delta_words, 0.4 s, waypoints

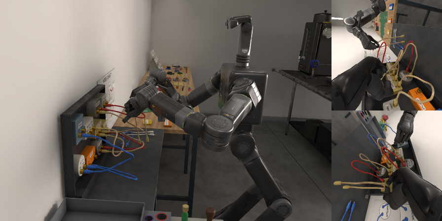R -140 456 1481, -48 88 5, -29 -10 -95, 0, tips 16 40 104, 19 50 107, 7 45 63, -10 43 56, -22 42 51. L -158 430 1230, -70 69 15, -21 0 -98, 13, tips 18 -27 106, 17 -67 107, 6 -43 75, -10 -41 66, -22 -39 59. Base. Camera 1513, 1 29 96, 100 -4 0

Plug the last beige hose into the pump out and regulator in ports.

R left 7 down 1 near 3 tipnear 2 cw 2 tipright 1t503505498i502493496m500500501r500500500l500500500 L right 0 tipaway 0 close 1t500501500i500500500m500500499r500500500l500500500 B500500500
